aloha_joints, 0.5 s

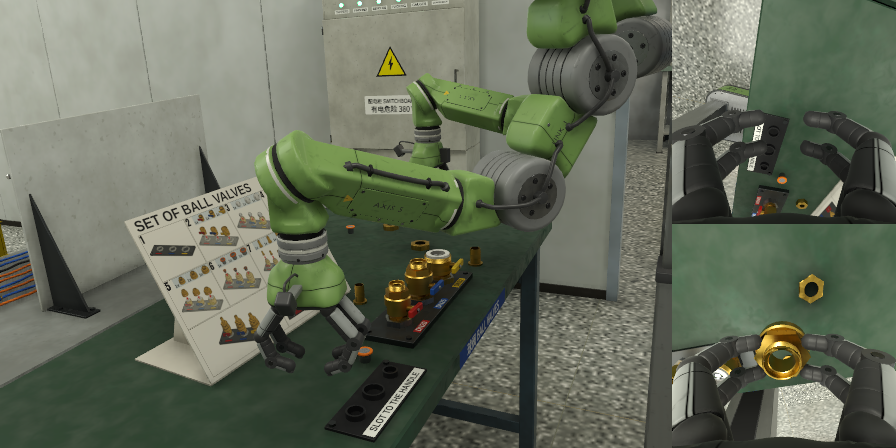R joints 14 -31 72 61 136 125 -139, 427 -285 135, 0 -1 -100, -16 -99 1, 38, tips 18 -29 133, 18 25 131, -18 24 130, -18 -27 131. L joints 49 -21 44 86 125 141 -91, 304 454 132, 0 0 -100, 97 23 0, 37, tips 19 27 130, 18 -26 131, -18 -26 130, -18 26 131. Torso joints 847. Base. Camera -84 1045 532, 48 -83 -29, -88 -48 -8
[0.859, -0.360, 0.769, 1.503, 2.182, 2.469, -1.587, 0.29, 0.019, 0.027, 0.130, 0.018, -0.026, 0.131, -0.018, -0.026, 0.130, -0.018, 0.026, 0.131, 0.246, -0.549, 1.248, 1.064, 2.368, 2.187, -2.427, 0.30, 0.018, -0.029, 0.133, 0.018, 0.025, 0.131, -0.018, 0.024, 0.130, -0.018, -0.027, 0.131, 0.847, 0.000, 0.000, 0.000]

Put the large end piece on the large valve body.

[0.858, -0.359, 0.768, 1.502, 2.183, 2.469, -1.586, 0.29, 0.019, 0.026, 0.130, 0.018, -0.027, 0.131, -0.018, -0.026, 0.130, -0.018, 0.026, 0.131, -0.151, -0.816, 1.284, 1.214, 2.444, 2.077, -2.813, 0.19, 0.018, -0.025, 0.131, 0.018, 0.014, 0.126, -0.018, 0.015, 0.126, -0.018, -0.013, 0.125, 0.848, 0.000, 0.000, 0.000]
